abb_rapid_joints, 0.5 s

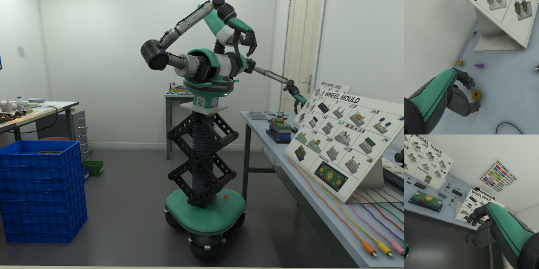R joints 73 104 -16 121 115 -90 15, 334 -344 1202, 1 0 -100, 97 26 1, 24, tips 15 27 125, 23 66 126, 6 67 125, -10 40 66, -21 39 59. L joints 66 97 -79 89 119 -35 -40, 446 549 829, 1 1 -100, -97 26 -1, 38, tips 15 -20 124, 23 -73 125, 6 -73 125, -10 -40 66, -21 -39 60. Torso joints 220. Base. Camera 743 -1418 1164, -47 84 -26, 87 49 2
T_ROB_R: MoveAbsJ [73.1,104.4,-15.9,121.2,115.5,-89.7,14.6], vmax, fine, tool0;
T_ROB_R: g_MoveTo 24.0;
T_ROB_R: Set_thumb [15.1,27.2,124.6];
T_ROB_R: Set_index [23.4,65.7,125.6];
T_ROB_R: Set_middle [6.0,66.7,125.0];
T_ROB_R: Set_ring [-9.9,40.2,65.9];
T_ROB_R: Set_little [-20.9,39.1,59.4];
T_ROB_L: MoveAbsJ [65.6,97.2,-79.3,89.2,118.8,-35.2,-39.7], vmax, fine, tool0;
T_ROB_L: g_MoveTo 38.3;
T_ROB_L: Set_thumb [15.3,-19.9,124.3];
T_ROB_L: Set_index [23.3,-73.1,125.3];
T_ROB_L: Set_middle [6.0,-73.2,125.1];
T_ROB_L: Set_ring [-9.8,-40.2,66.2];
T_ROB_L: Set_little [-21.5,-39.1,59.5];
Set_torso [219.8];
Set_base [0.0,0.0,0.0];

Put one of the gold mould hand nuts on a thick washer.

T_ROB_R: MoveAbsJ [72.6,104.0,-15.4,121.1,115.3,-89.9,14.8], vmax, fine, tool0;
T_ROB_R: g_MoveTo 23.9;
T_ROB_R: Set_thumb [15.2,26.8,124.6];
T_ROB_R: Set_index [23.4,65.9,125.6];
T_ROB_R: Set_middle [5.9,65.9,125.1];
T_ROB_R: Set_ring [-9.9,40.2,65.6];
T_ROB_R: Set_little [-20.9,38.7,59.3];
T_ROB_L: MoveAbsJ [64.6,95.7,-80.8,87.6,120.6,-33.0,-42.0], vmax, fine, tool0;
T_ROB_L: g_MoveTo 38.1;
T_ROB_L: Set_thumb [14.5,-20.5,124.2];
T_ROB_L: Set_index [23.3,-73.2,125.3];
T_ROB_L: Set_middle [5.9,-72.7,125.2];
T_ROB_L: Set_ring [-9.8,-40.1,66.8];
T_ROB_L: Set_little [-21.1,-38.4,59.5];
Set_base [0.1,0.0,0.0];
